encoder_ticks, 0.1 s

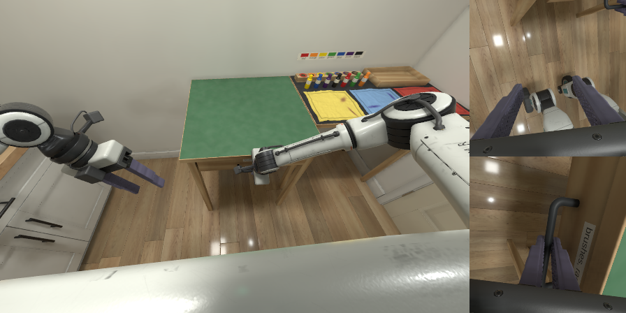R joints 80 26 -124 98 42 -55 10, 493 -129 708, 42 -1 -91, 91 -1 42, 12. L joints 73 73 -79 123 96 -73 46, 362 228 902, -1 -34 -94, -2 -94 34, 80. Torso joints 362. Base. Head -6 54. Camera 141 -7 1321, 58 -6 -81, -10 -100 0
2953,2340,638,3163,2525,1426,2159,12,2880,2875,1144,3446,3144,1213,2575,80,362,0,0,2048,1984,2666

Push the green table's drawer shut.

2951,2337,641,3145,2517,1430,2160,8,2879,2873,1144,3443,3144,1212,2573,80,362,0,0,2048,1982,2667
